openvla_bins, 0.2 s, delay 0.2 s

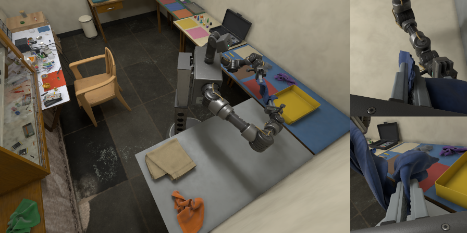R 738 -109 1297, 22 -69 69, 97 19 -12, 7. L 639 -253 1255, -18 80 -57, 26 60 76, 4. Base. Camera 2038, 1 -56 -83

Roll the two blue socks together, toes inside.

120 130 132 127 126 125 13 126 120 118 130 117 134 9 128 128 128
